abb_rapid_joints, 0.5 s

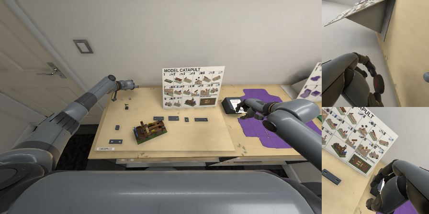R joints -43 67 21 135 48 -50 29, 409 -425 224, 1 -1 -100, 100 0 1, 13, tips 17 26 124, 25 67 125, 6 44 75, -13 40 67. L joints 40 38 -39 57 108 -31 -114, 744 231 90, 71 -1 -71, -13 98 -15, 20, tips 16 -21 108, 26 -70 109, 6 -45 63, -14 -43 56. Torso joints 810. Base. Head 0 56. Camera 121 0 713, 56 0 -83, 0 -100 0
T_ROB_R: MoveAbsJ [-43.4,67.3,20.7,134.5,48.4,-49.7,28.5], vmax, fine, tool0;
T_ROB_R: g_MoveTo 13.2;
T_ROB_R: Set_thumb [16.9,25.7,123.9];
T_ROB_R: Set_index [25.3,67.2,125.1];
T_ROB_R: Set_middle [5.6,43.6,74.7];
T_ROB_R: Set_ring [-13.1,40.4,66.8];
T_ROB_L: MoveAbsJ [39.9,38.1,-38.7,57.3,107.6,-31.4,-114.2], vmax, fine, tool0;
T_ROB_L: g_MoveTo 20.2;
T_ROB_L: Set_thumb [16.1,-21.0,108.0];
T_ROB_L: Set_index [26.1,-70.3,108.5];
T_ROB_L: Set_middle [5.6,-45.2,63.4];
T_ROB_L: Set_ring [-13.5,-42.7,56.3];
Set_torso [810.4];
Set_base [0.0,0.0,0.0];
Set_head [-0.1,55.9];

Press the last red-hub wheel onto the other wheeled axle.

T_ROB_R: MoveAbsJ [-24.5,68.2,-2.5,138.0,34.3,-68.0,60.8], vmax, fine, tool0;
T_ROB_R: g_MoveTo 13.6;
T_ROB_R: Set_thumb [16.9,25.8,123.9];
T_ROB_R: Set_index [25.5,67.6,125.0];
T_ROB_R: Set_middle [5.6,43.6,74.8];
T_ROB_R: Set_ring [-13.1,40.4,66.9];
T_ROB_L: MoveAbsJ [42.0,47.2,-50.1,73.0,102.3,-36.0,-80.2], vmax, fine, tool0;
T_ROB_L: g_MoveTo 4.9;
T_ROB_L: Set_thumb [18.1,-29.0,105.0];
T_ROB_L: Set_index [26.1,-63.2,106.5];
T_ROB_L: Set_middle [5.6,-45.2,63.3];
T_ROB_L: Set_ring [-13.4,-42.7,56.2];
